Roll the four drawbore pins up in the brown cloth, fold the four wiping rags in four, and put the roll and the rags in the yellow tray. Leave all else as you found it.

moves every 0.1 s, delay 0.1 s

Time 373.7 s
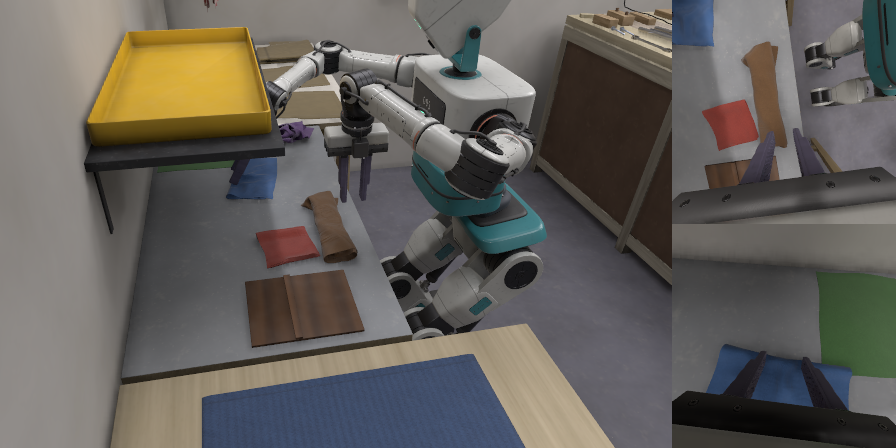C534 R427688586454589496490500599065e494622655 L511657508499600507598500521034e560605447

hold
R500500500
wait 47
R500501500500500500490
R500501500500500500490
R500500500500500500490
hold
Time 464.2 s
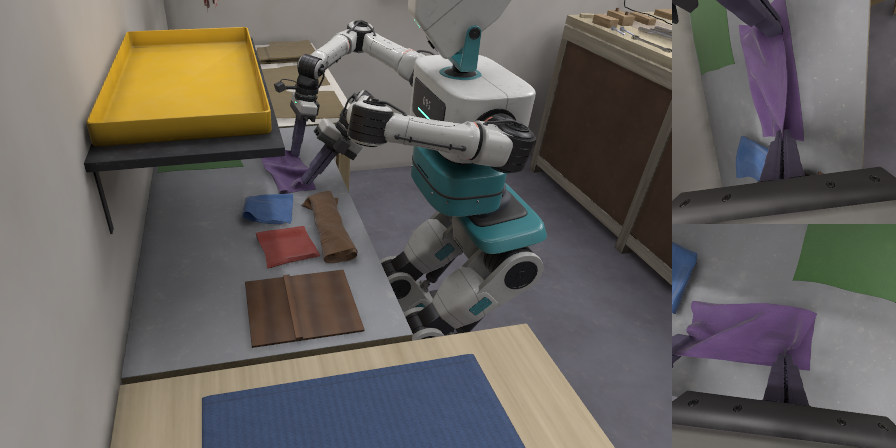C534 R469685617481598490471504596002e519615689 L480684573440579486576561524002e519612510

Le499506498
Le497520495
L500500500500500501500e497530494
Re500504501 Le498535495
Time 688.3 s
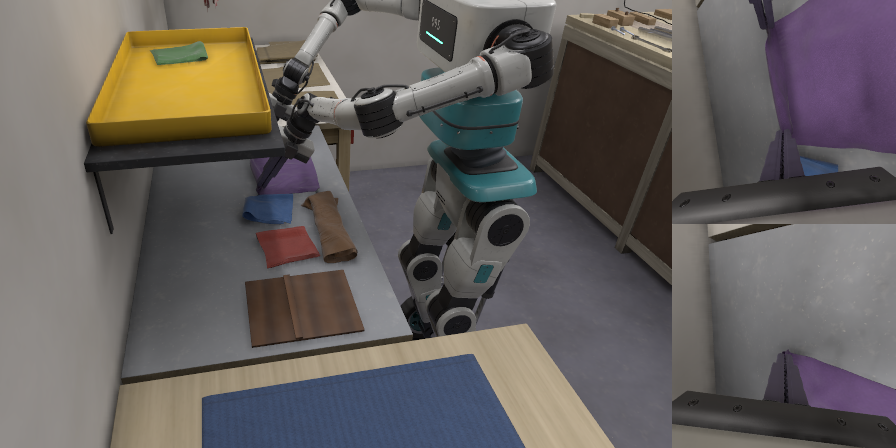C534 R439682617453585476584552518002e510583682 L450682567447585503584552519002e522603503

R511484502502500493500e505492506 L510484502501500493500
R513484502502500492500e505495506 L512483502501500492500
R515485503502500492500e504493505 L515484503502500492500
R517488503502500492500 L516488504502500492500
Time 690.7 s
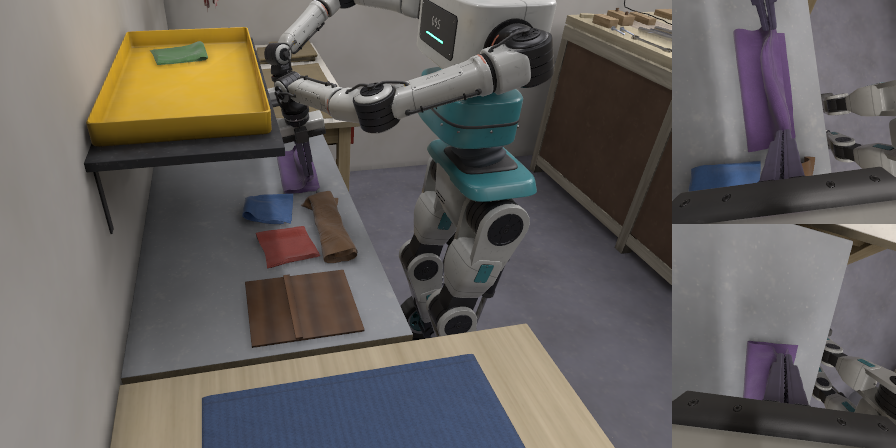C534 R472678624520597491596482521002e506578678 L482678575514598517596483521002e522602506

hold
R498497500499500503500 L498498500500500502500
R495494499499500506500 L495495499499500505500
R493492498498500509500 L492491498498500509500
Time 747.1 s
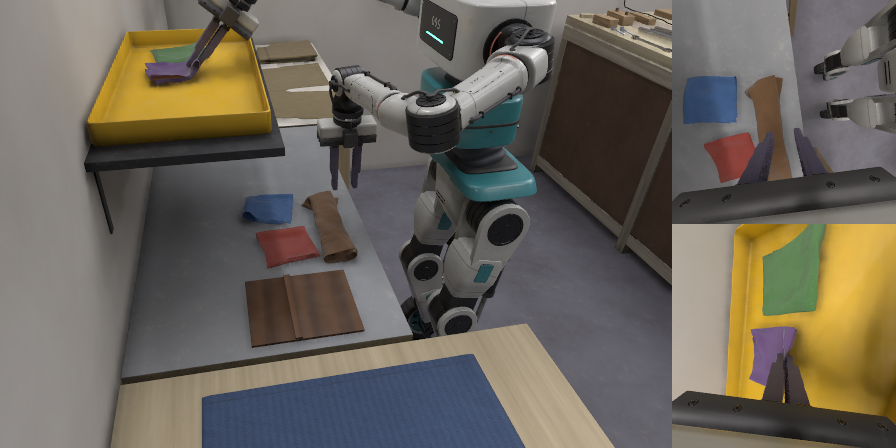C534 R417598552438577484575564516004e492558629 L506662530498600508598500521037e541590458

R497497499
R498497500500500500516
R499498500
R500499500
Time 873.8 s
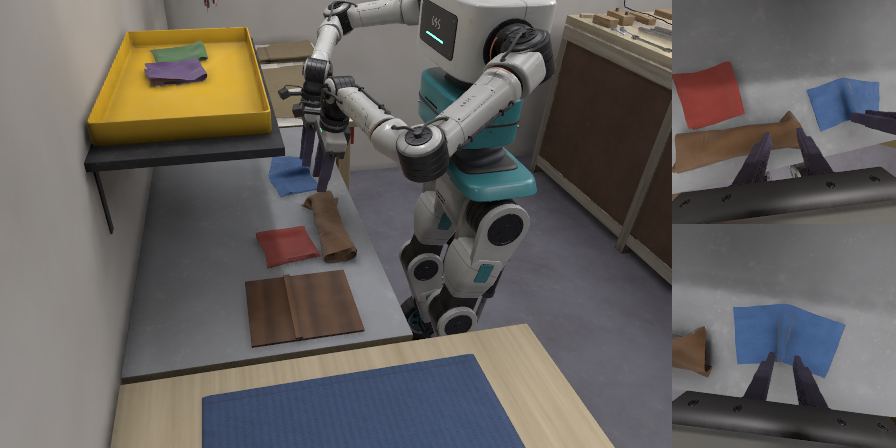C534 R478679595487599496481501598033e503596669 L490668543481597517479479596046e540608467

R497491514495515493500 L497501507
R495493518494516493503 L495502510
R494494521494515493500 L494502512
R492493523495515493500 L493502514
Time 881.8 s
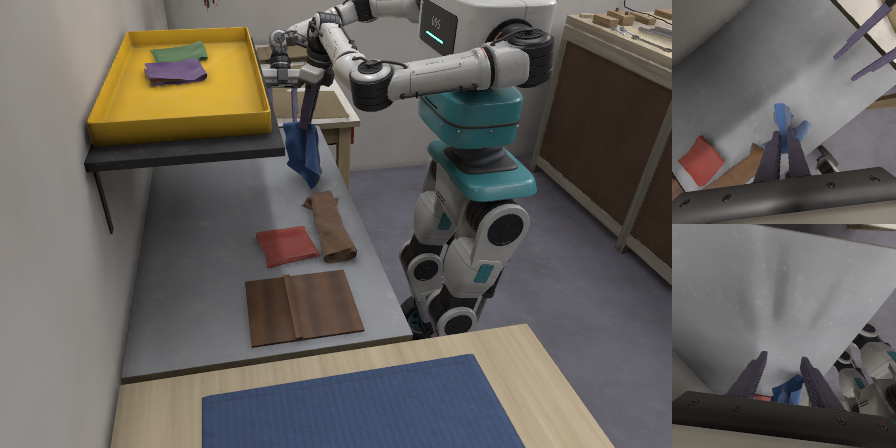C534 R460670635507582443597507521060e524592693 L480646581478597504534504594012e519592508

L505490491497515502500e500490486
L505490490496516502500
L504489490496516502500
L504488489496516502500
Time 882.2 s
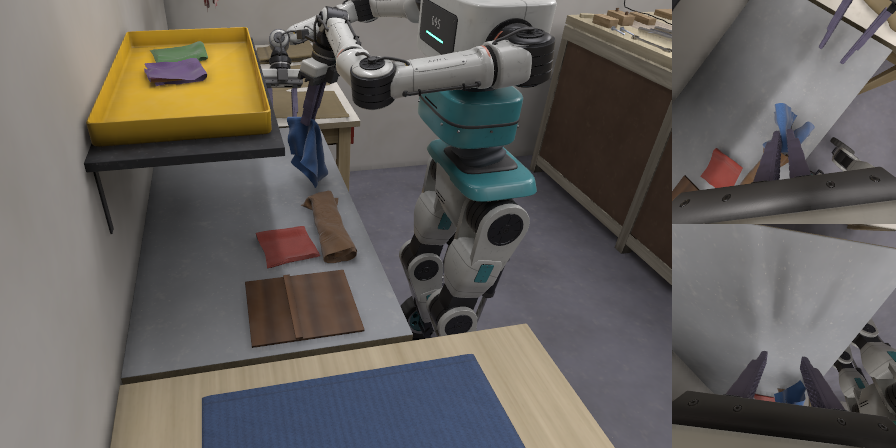C534 R460670635507582443597507521060e524592693 L482641577474597505554510583012e519588502

L504486489496516503500
L504486488495516503500
L504486488495516502500
L504486488496516502500
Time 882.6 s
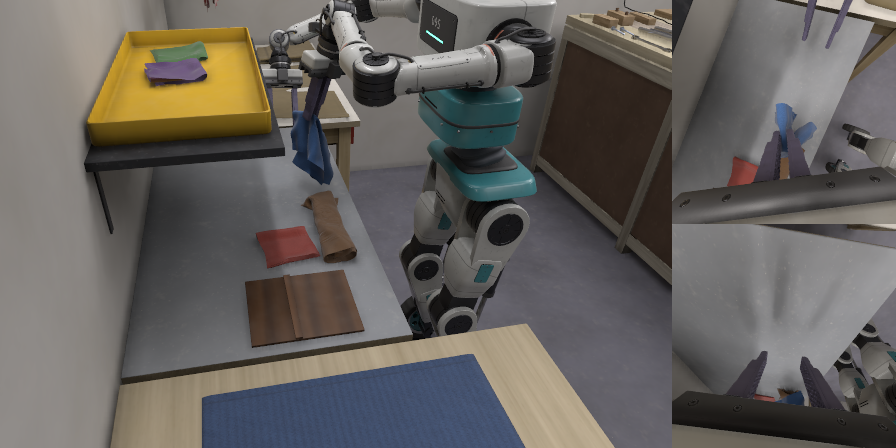C534 R460670635507582443597507521060e524592693 L483636572471596505572518567012e519584496

L504485487496515502500
L504484487495516502500
L504484488495516503500
L503484487496516503500
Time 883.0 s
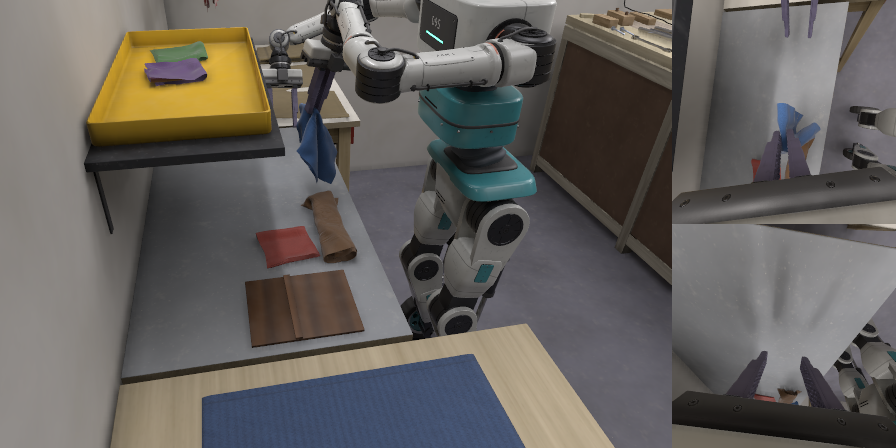C534 R460670635507582443597507521060e524592693 L485629567470595506586524546012e521580490

L503484487496515502500
L502487489496512501500
L501491493497508501500
L501496497499504501500
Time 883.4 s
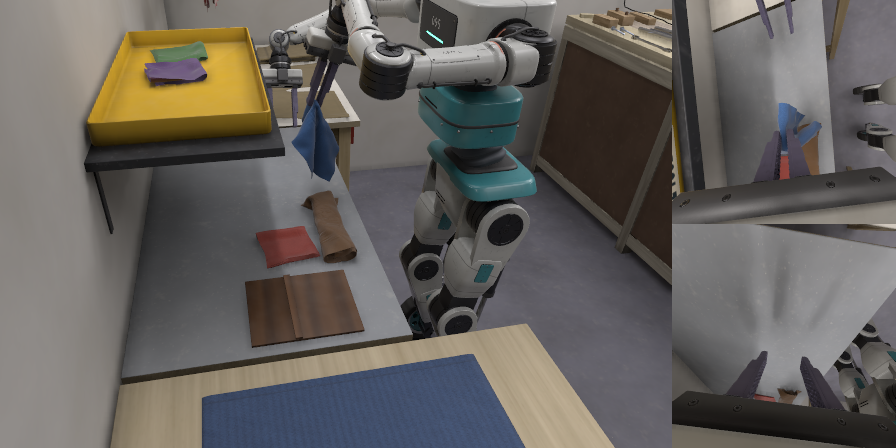C534 R460670635507582443597507521060e524592693 L487622561468594507592530524012e523576485

hold
L500500499500500500500
hold
hold
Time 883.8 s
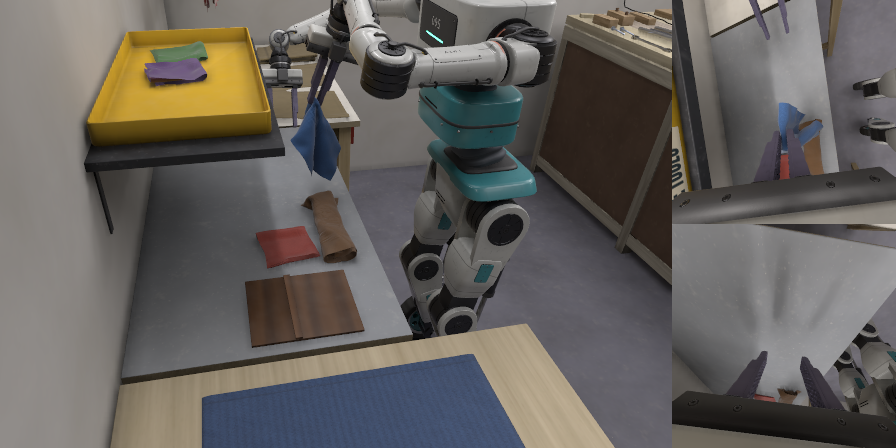C534 R460670635507582443597507521060e524592693 L487621561467594508593531520012e523576484

hold
hold
hold
hold
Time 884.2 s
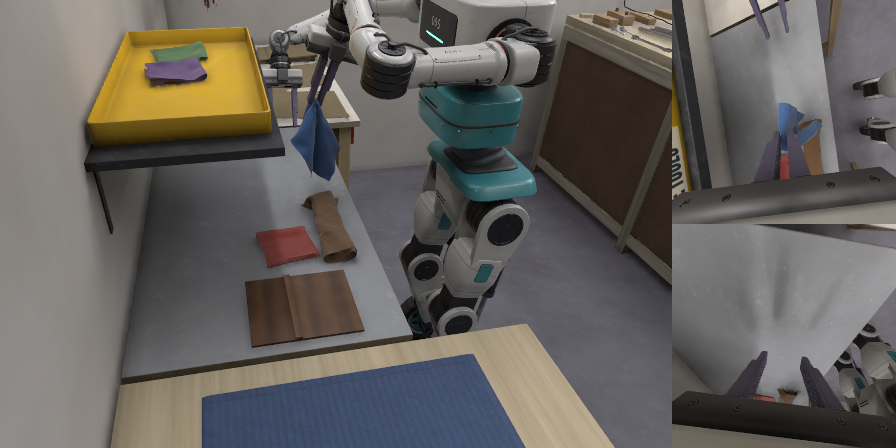C534 R460670635507582443597507521060e524592693 L487621560467594508593531520012e523576484

hold
hold
hold
hold
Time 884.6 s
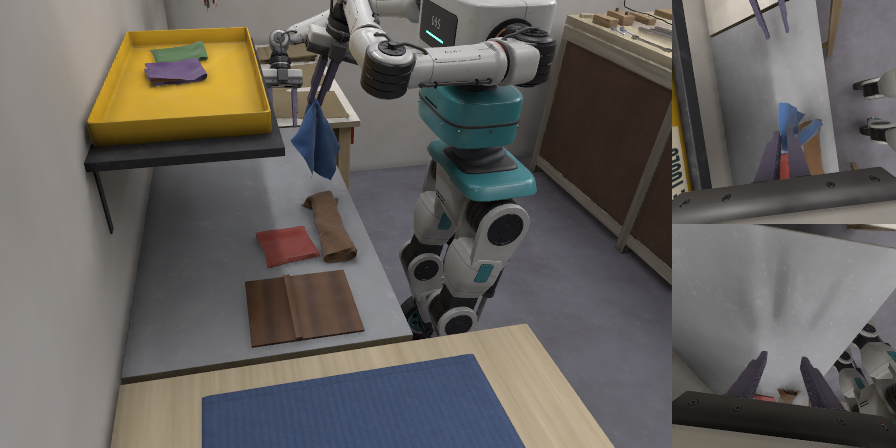C534 R460670635507582443597507521060e524592693 L487621560467594508593531520012e523576484

hold
hold
hold
hold
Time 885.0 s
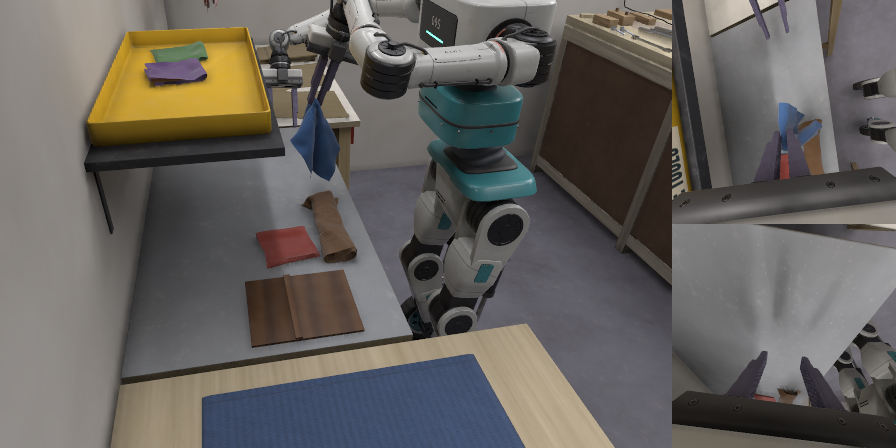C534 R460670635507582443597507521060e524592693 L487621560467594508593531520012e523576484

hold
hold
hold
hold
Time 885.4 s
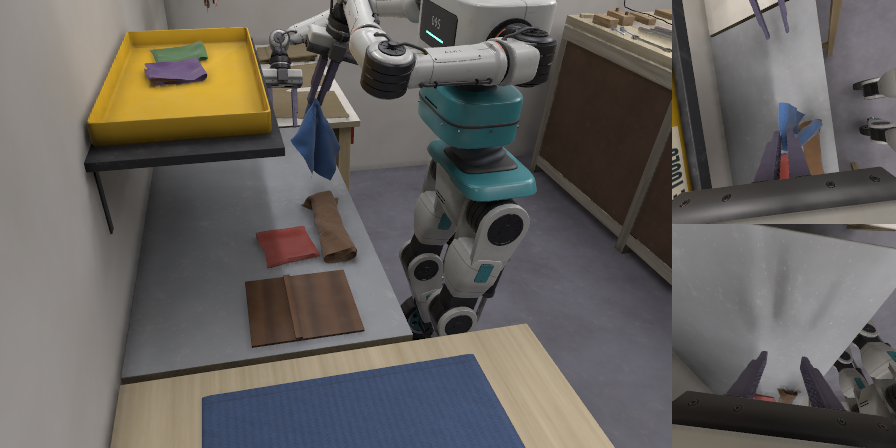C534 R460670635507582443597507521060e524592693 L487621560467594508593531520012e523576484

R502492498
R504483496499500501497
R505475493498500502500
R506470491498500501500
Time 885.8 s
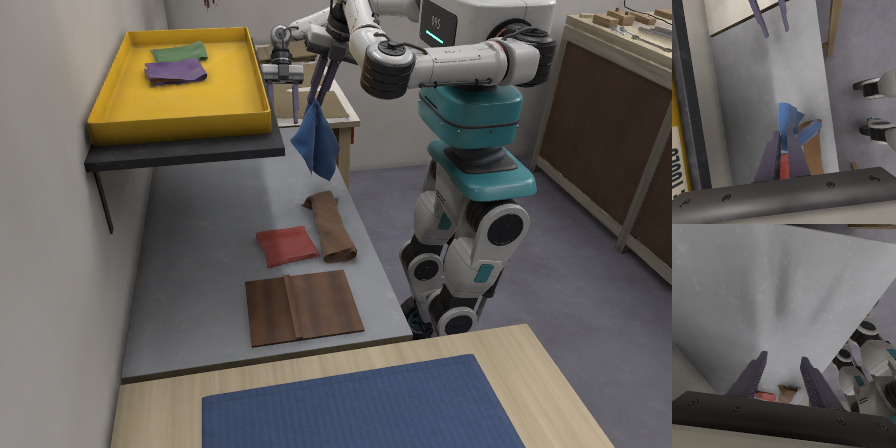C534 R461666634506581442597508521060e525591694 L487621560467594508593531520012e523576484

R507468490498500501500
R507468489497500501497
R507469488497500501500
R508471487497499501500
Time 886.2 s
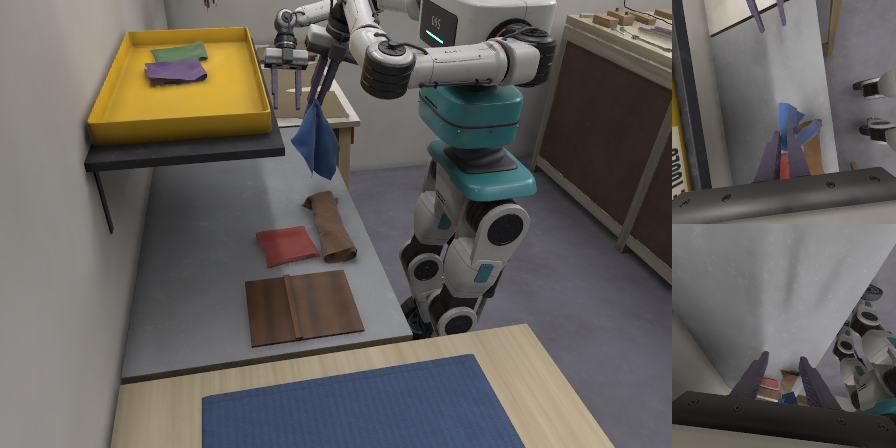C534 R464652629504579439597511521055e530586697 L487621560467594508593531520012e523576484

R509472485
R509472484
R510471483499500501500
R511470482498500501500
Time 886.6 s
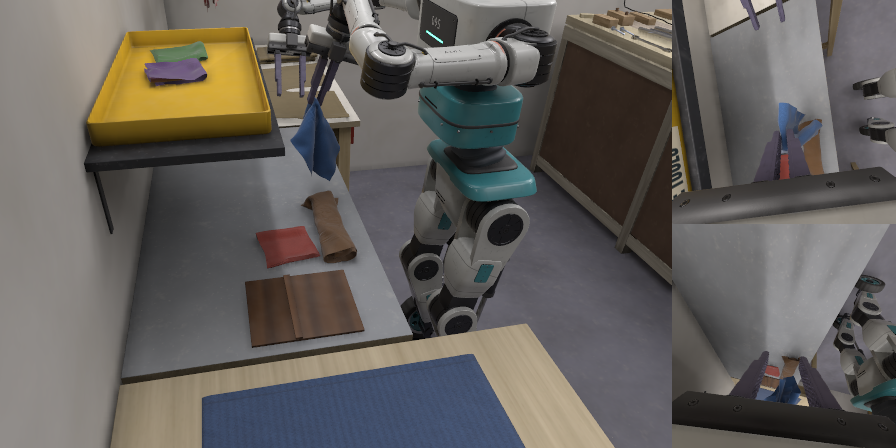C534 R467641623504578438597512521055e532584699 L487621560467594508593531520012e523576484

R512470480
R513470479498499500500
R513470477e498493500
R513471477
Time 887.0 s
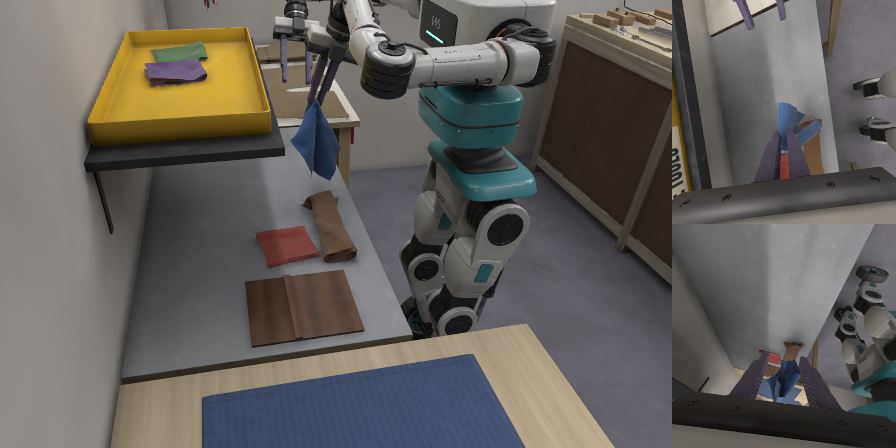C534 R473626614503577436597514521055e533582700 L487621560467594508593531520012e523576484

R513472476499500501500
R513474475498500501500
R513476474
R512478474
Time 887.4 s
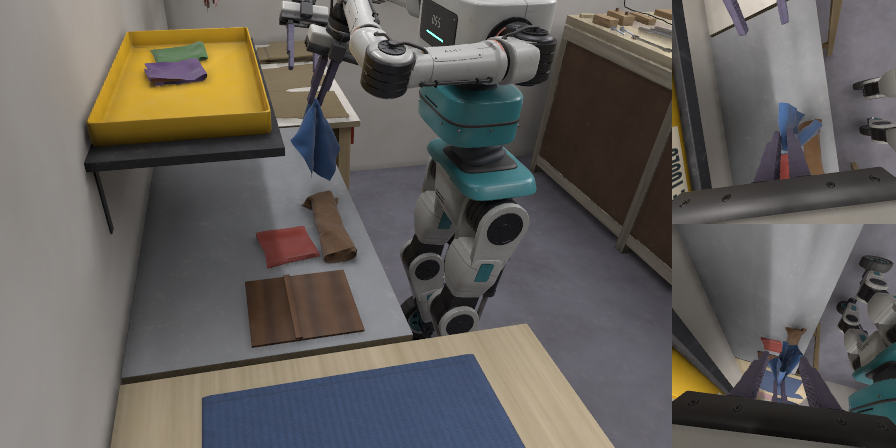C534 R479614603502576435597516521055e531579698 L487621560467594508593531520012e523575484

R511481475498499500500
R510484476
R509488476498500501500
R507492476e488496493
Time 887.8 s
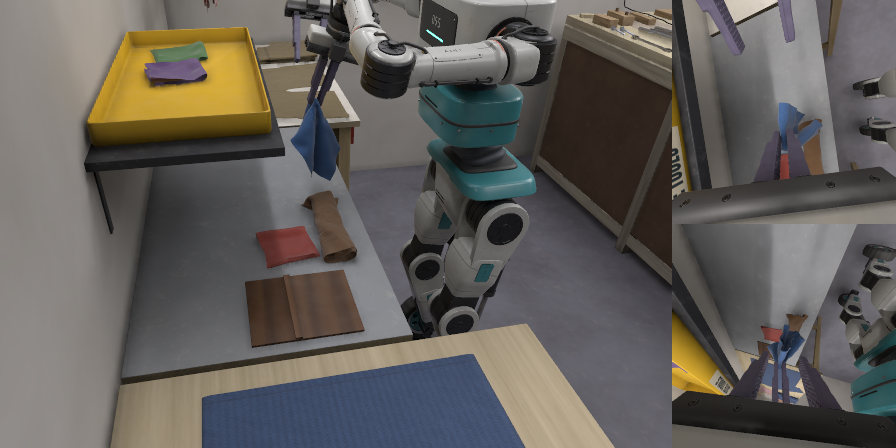C534 R484606592502575434596516521055e525579695 L487621560467594508593531520012e523575484

R506499476e487497491
R504507477e486500491
R501518478
R499525479
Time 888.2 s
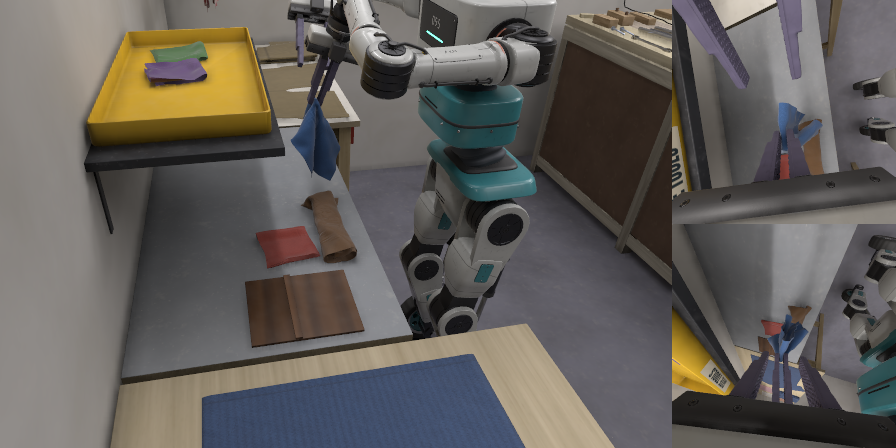C534 R486606583501575434596517521055e519578691 L487621560467594508593531520012e523575484

R500524483
R500517488
R499509495
R500503499
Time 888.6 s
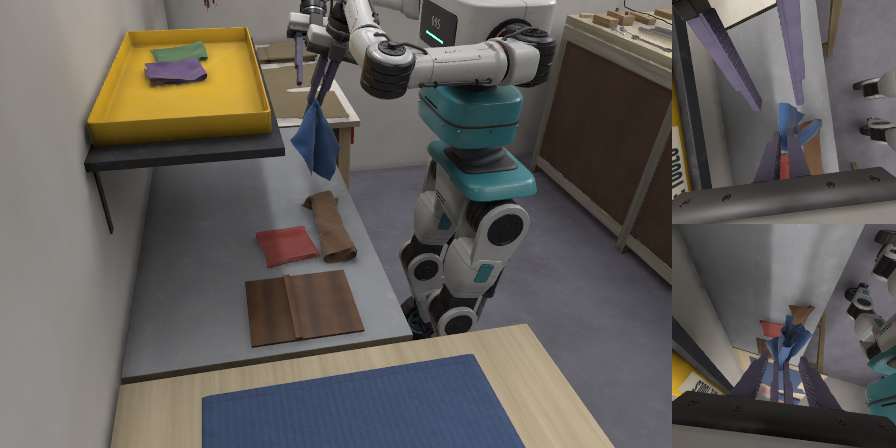C534 R486616575501574433596517521055e515581687 L487621560467594508593531520012e523575484

hold
hold
R500502498
R500505496500500500497
R500507494
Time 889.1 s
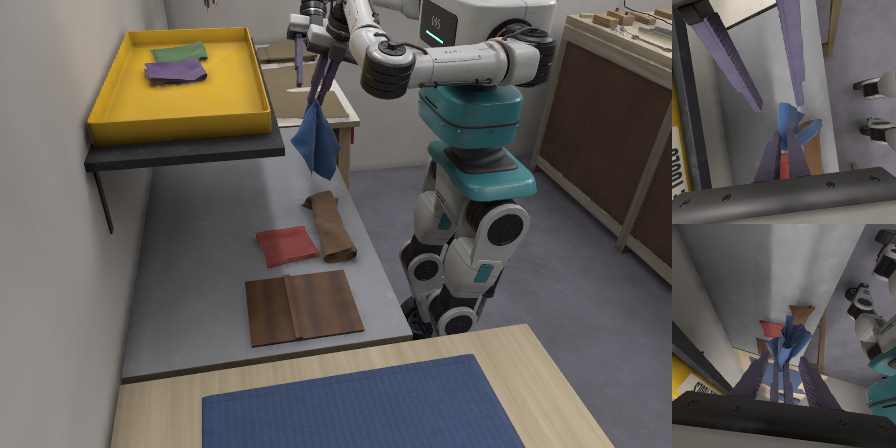C534 R486617575501574433596517521055e515581687 L487621560467594508593531520012e523576484

R500508492
R500509492
R500509492
R500509492
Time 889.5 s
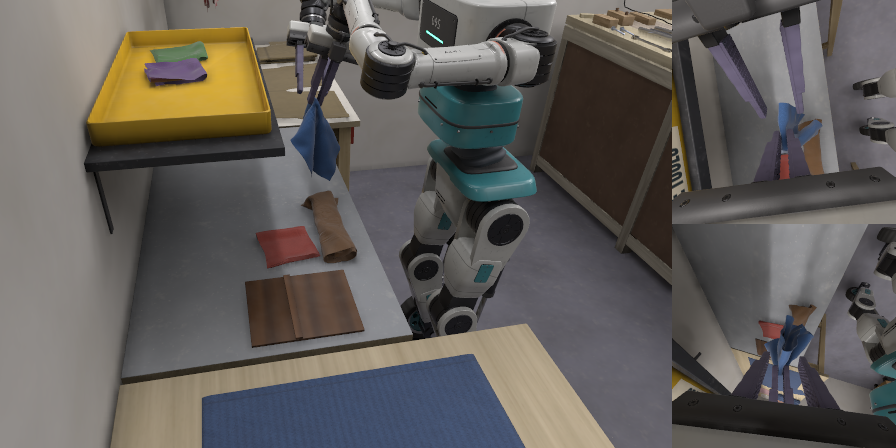C534 R486620572501574433596517521052e513583685 L487621560467594508593531520012e523576484

R500509492
R500507494
R500504496500500500497
R500502498
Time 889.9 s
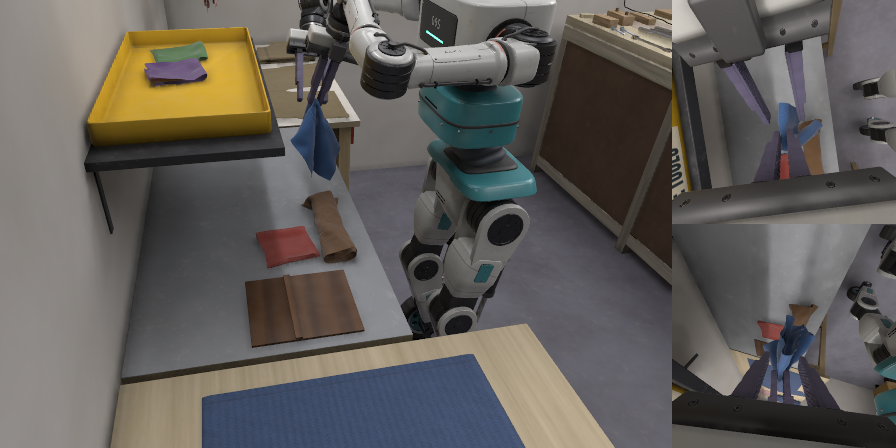C534 R486624568501575433596517521052e511584683 L487621560467594508593531520012e523576484

R500501499500500500497
R500500500
hold
hold
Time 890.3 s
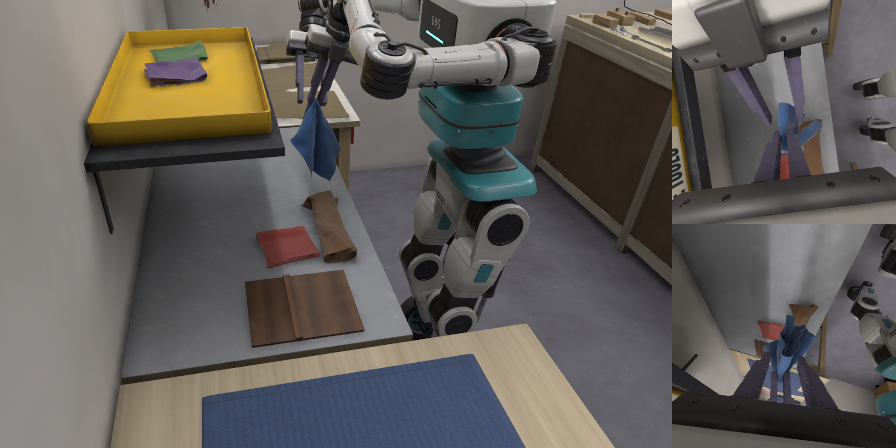C534 R486625568501575433596517521049e511584683 L487621560467594508593531520012e523576484

hold
R500500500500500500491
hold
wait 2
R500500500500500500490
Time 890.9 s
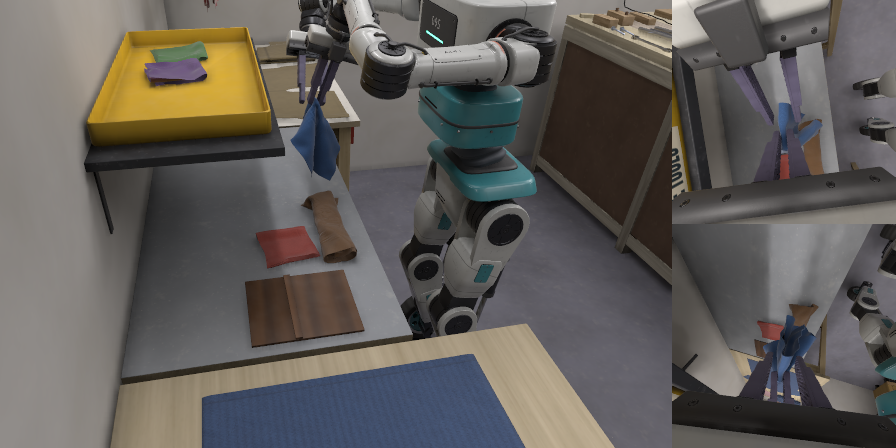C534 R486624568501575433596517521040e511584683 L487621560467594508593531520012e523576484

hold
hold
hold
R500500500500500500490
hold
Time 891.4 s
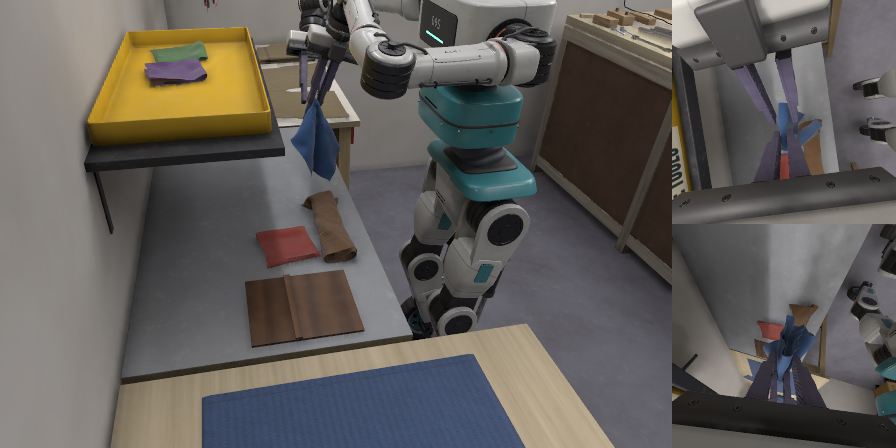C534 R486624568501575433596517521030e511584683 L487621560467594508593531520012e523576484

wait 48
R500500500500500500490
hold
hold
hold
hold
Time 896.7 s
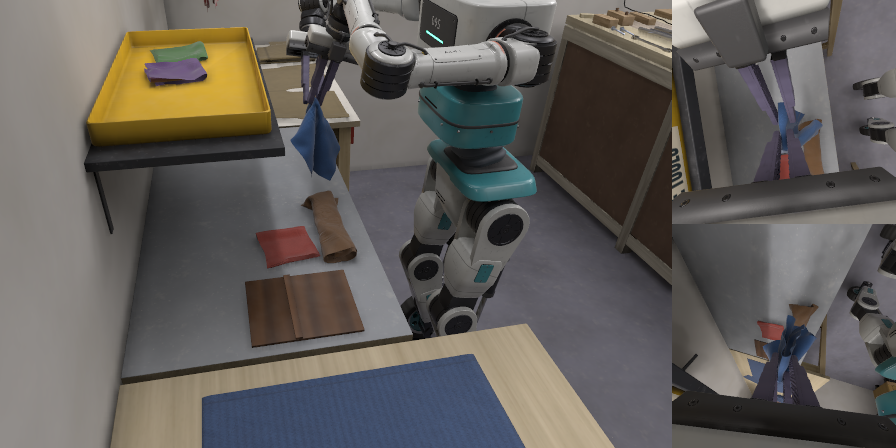C534 R486624568501575433596517521019e511584683 L487621560467594508593531520012e523576484

R500500500500500500497
hold
hold
R500500500500500500494
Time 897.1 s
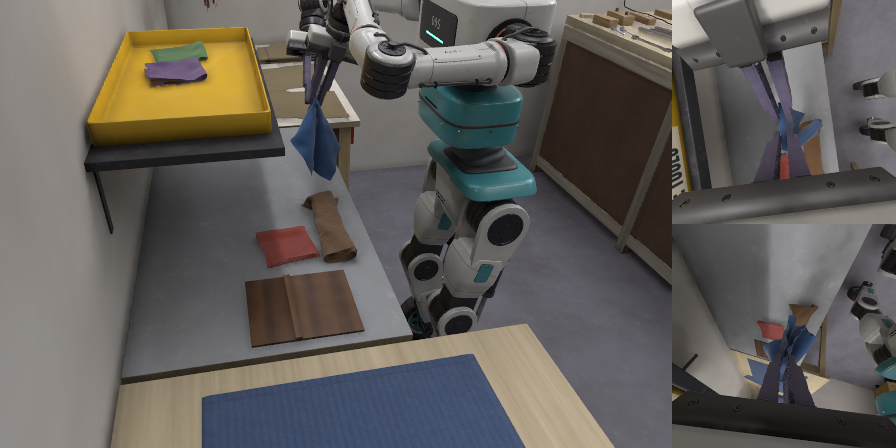C534 R486624568501574433596517521012e511584683 L487621560467594508593531520012e523576484

R500500500500500500494
hold
hold
hold
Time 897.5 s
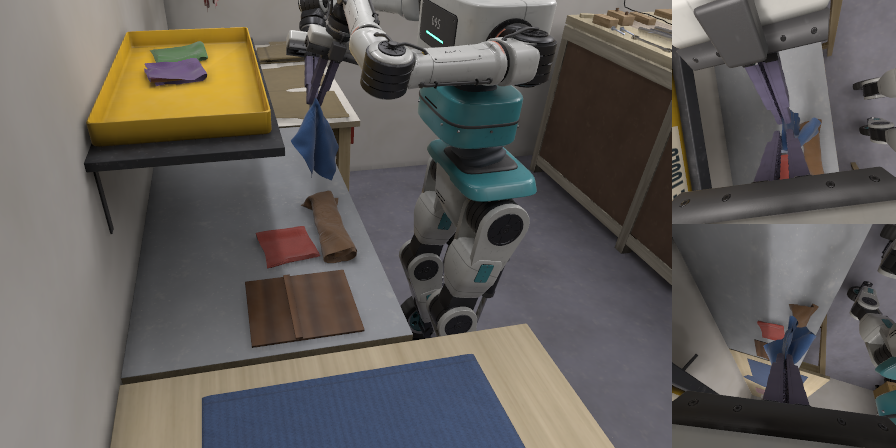C534 R486624568501574433596517521003e511584683 L487621560467594508593531520011e523576484

hold
hold
hold
hold
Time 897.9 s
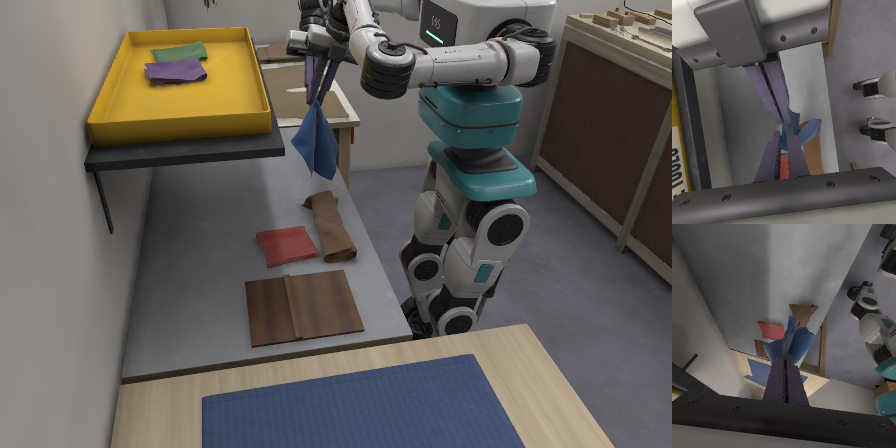C534 R486624568501574433596517521003e511584683 L487621560467594508593531520011e523576484

hold
hold
hold
hold
hold
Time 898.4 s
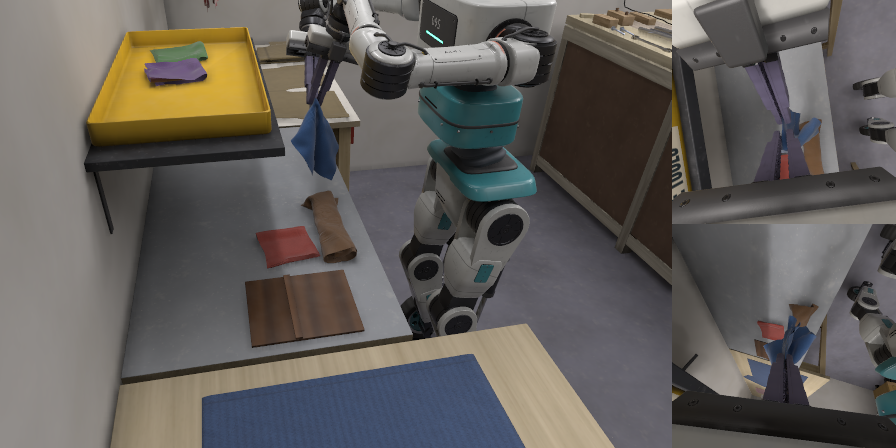C534 R486624568501574433596517521003e511584683 L487621560467594508593531520011e523576484

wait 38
L500500500500500500510
L500500500500500500504
hold
hold
hold
hold
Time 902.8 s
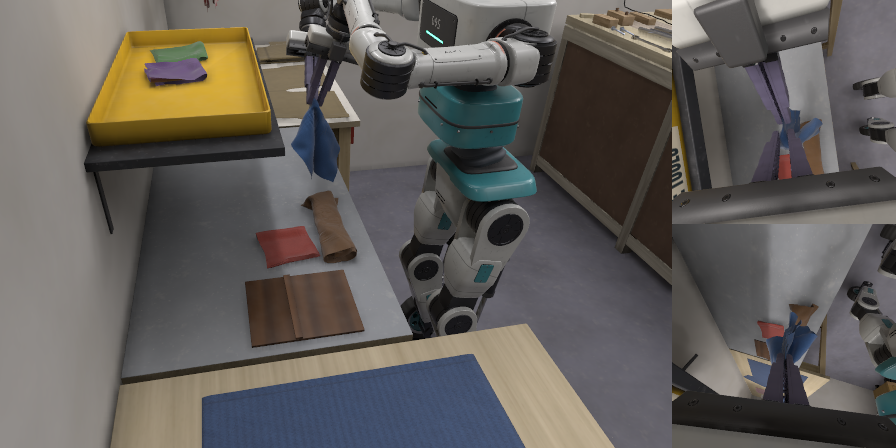C534 R486624568501574433596517521003e511584683 L487621560467594508593531520015e523576484

hold
hold
L500500500500500500508
hold
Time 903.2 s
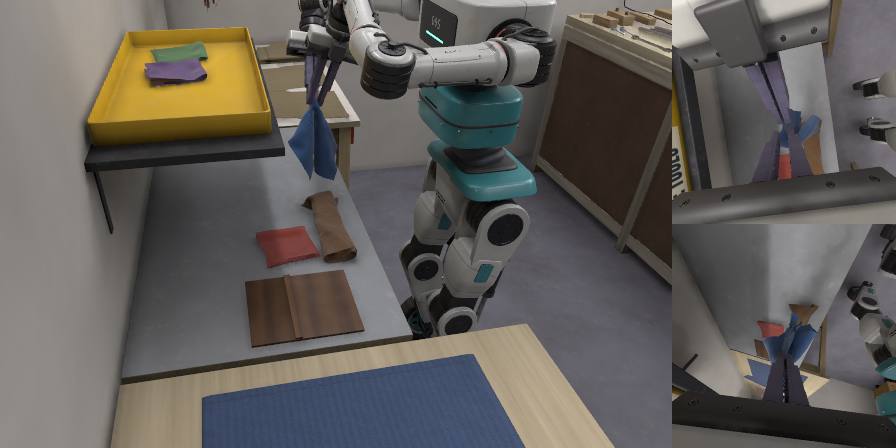C534 R486624568501575433596517521003e511584683 L487621560467594508593531520015e523576484

hold
hold
L500500500500500500507
hold
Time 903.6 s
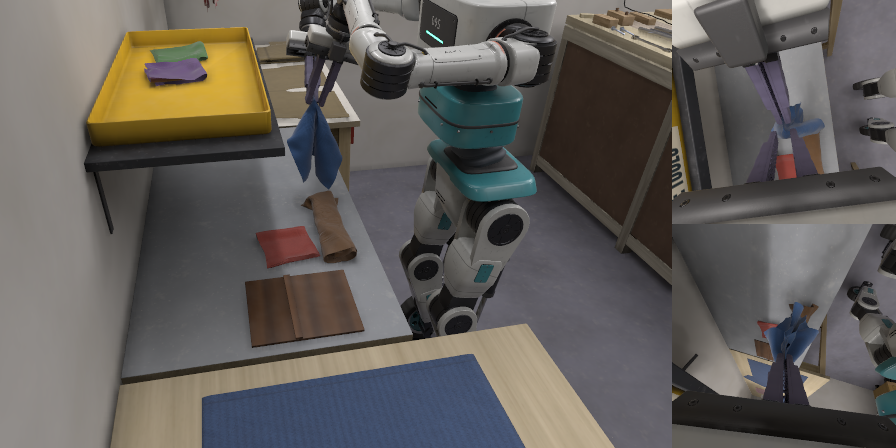C534 R486624568501575433596517521003e511584683 L487621560467594508593531520030e523576484

hold
hold
L500497499
R500499501 L502491497
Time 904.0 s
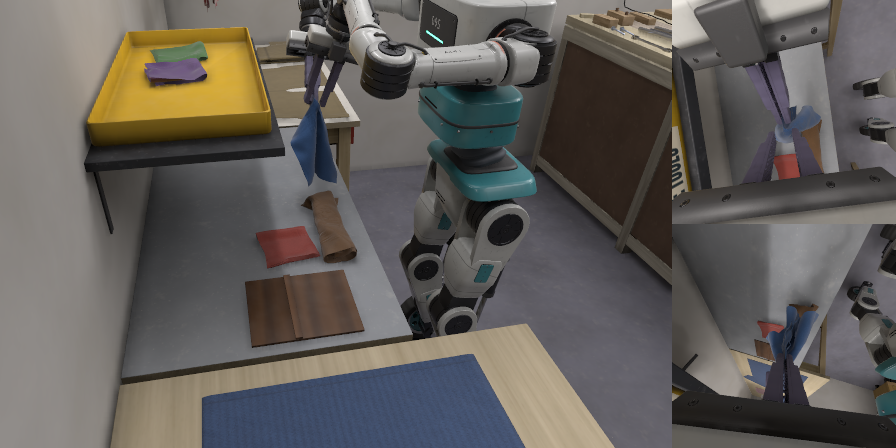C534 R486624568501575433596517521003e511584683 L487621560467594508593531520030e523576484

R499499503 L504486495500500500505
R499498504 L506482493
R498498505 L507484491500500500506
R498499505501500501500 L506491490500500499500
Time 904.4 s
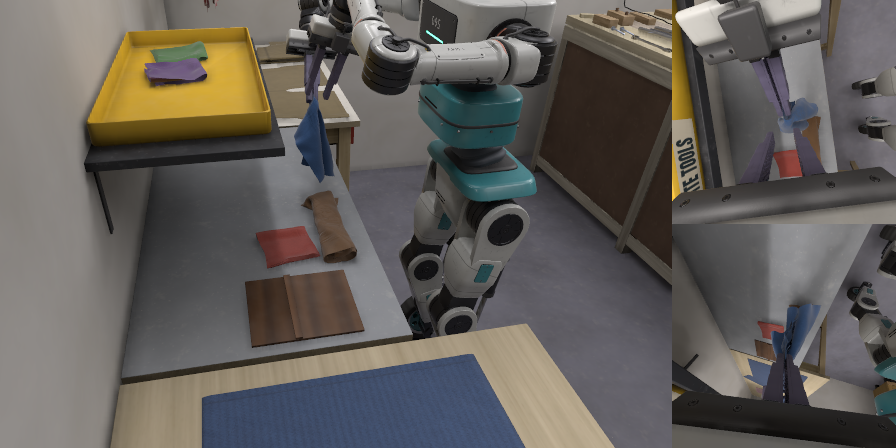C534 R486624569501574433596517521003e511584683 L488616558467594508593531521035e524573482

R497499506503501501500 L505497490500500498500
R495499507505501501500 L505500489500500498500e505498490
R494499509505501502500 L505501487500500498500
R493500510505501502500 L505501487501500498500
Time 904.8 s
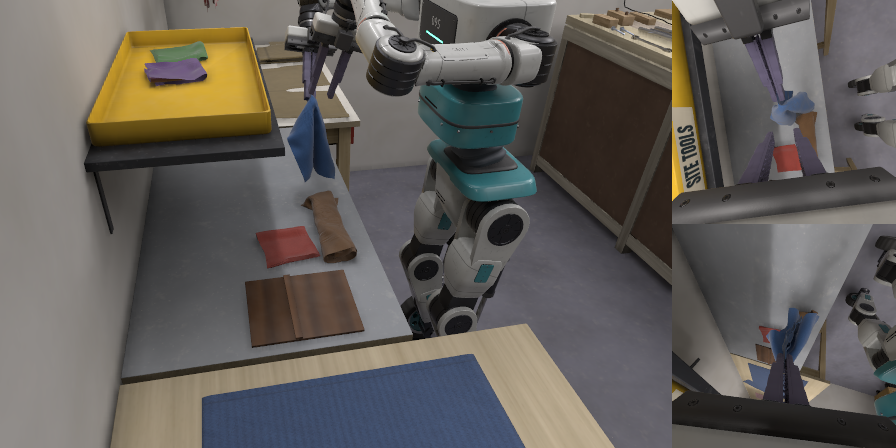C534 R484623572499578437596518521003e511583684 L491613553469595508593529521036e526572478

R492499511505501502500 L505502486501500497500
R491499511505501501500 L505503484500500497500
R492499510504501501500 L505504486500500498500
R494499508503500501500 L503504489
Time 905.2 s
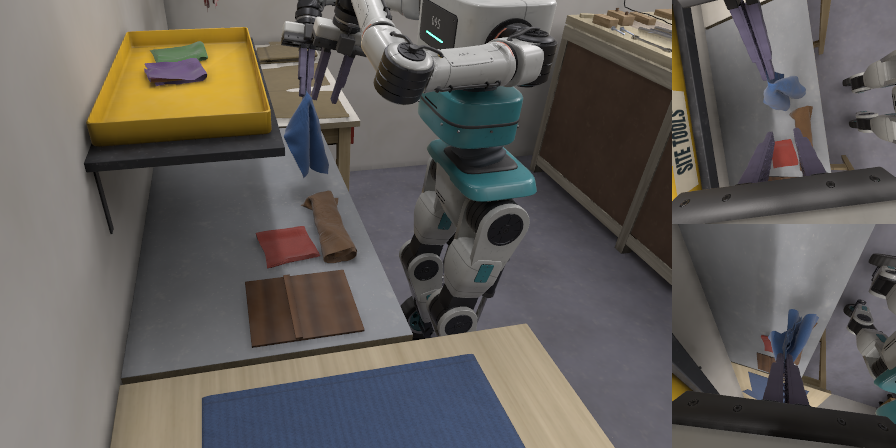C534 R481623576497582442596518520003e511581684 L493614547472596509594526521036e529573472

R496499505502500501500 L502502493500500499500
R498500502
hold
hold
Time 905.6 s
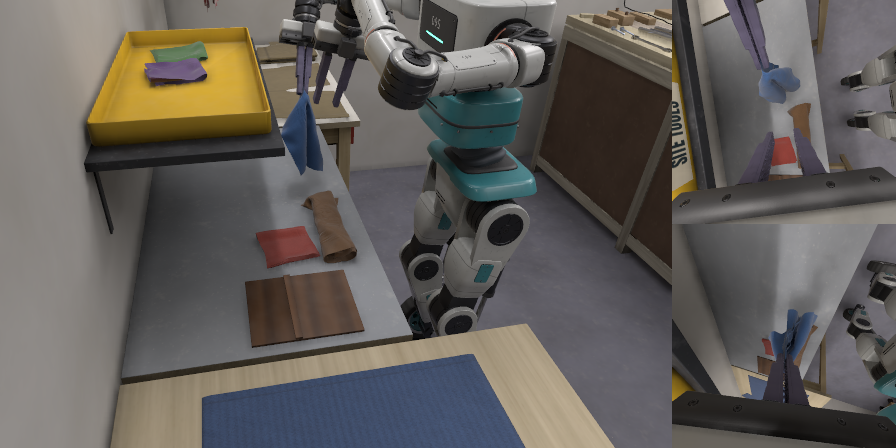C534 R479623578496583445596519521003e511581684 L494615544473596509595524521036e531574469

hold
hold
hold
hold
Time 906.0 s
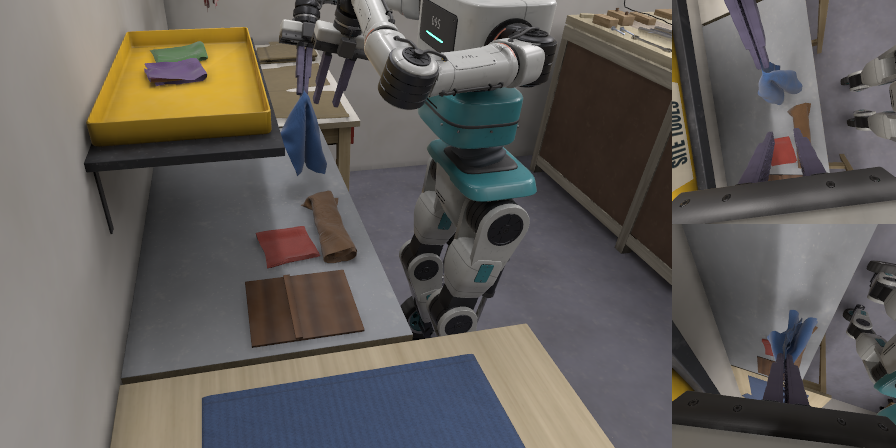C534 R479623579496583445596519521003e511581684 L494615544474596509595524521036e531574469

hold
hold
hold
hold
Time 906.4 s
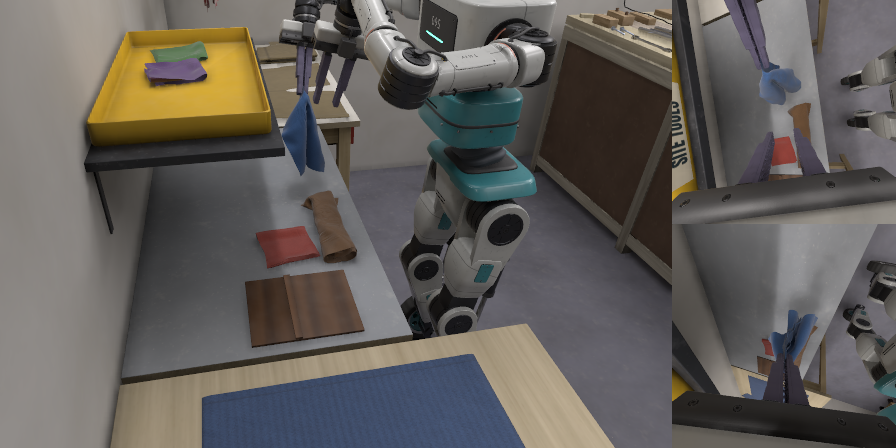C534 R479623579496583445596519521003e511581684 L494615544473596509595524521036e531574469

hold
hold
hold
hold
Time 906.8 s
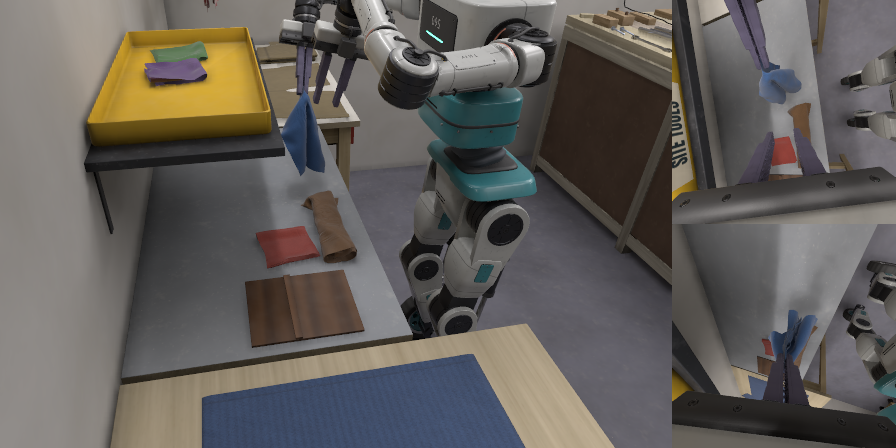C534 R479623579496583445596519521003e511581684 L494615544473596509595524521036e531574469

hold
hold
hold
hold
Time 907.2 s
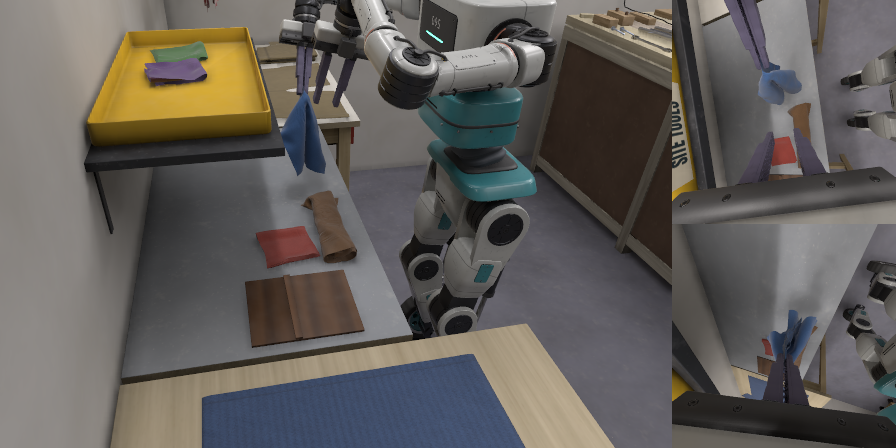C534 R479623579496583445596519521003e511581684 L494615544473596509595524521036e531574469

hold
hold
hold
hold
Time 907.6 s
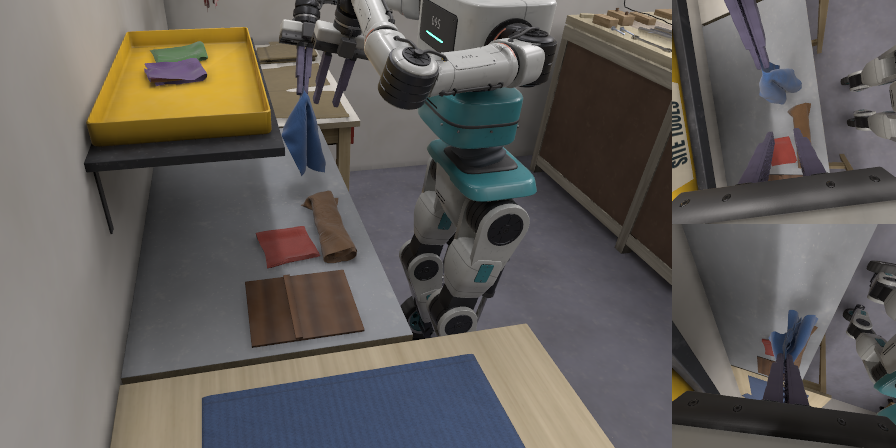C534 R479623579496583445596519521003e511581684 L494615544473596509595524521036e531574469

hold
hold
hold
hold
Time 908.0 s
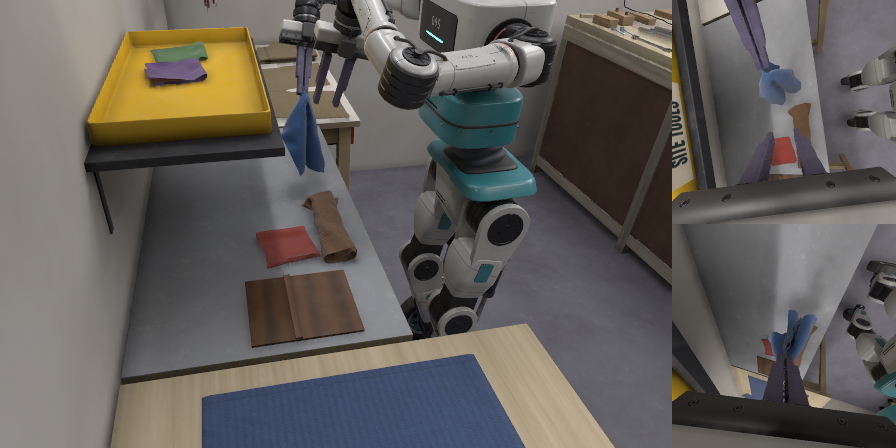C534 R479623579496583445596519521003e511581684 L494615544473596509595524521036e531574469

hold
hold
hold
R500501500 L500501499
R498505500502500501500 L501505496
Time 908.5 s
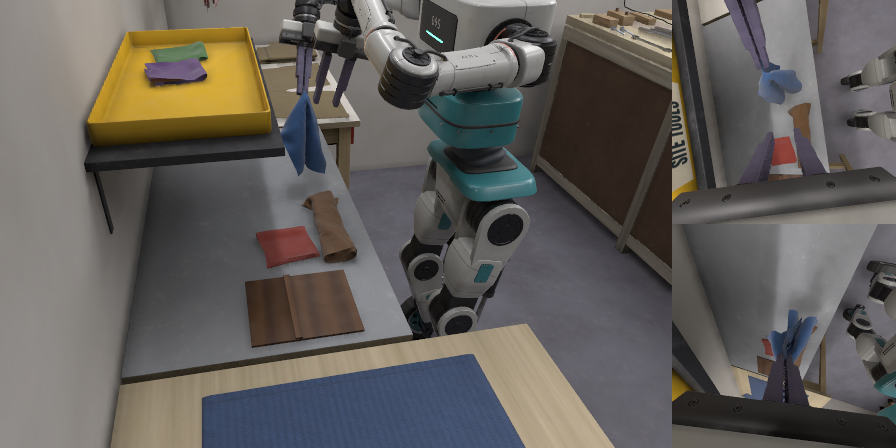C534 R479623579496583445596519521003e511581684 L494615544473596509595524521036e531574469

R495511501503501502500 L501511493
R492517503504501503500e498500498 L501516490
R491521505505501503500e498500498 L501520489
R491521506505501503500 L500521492
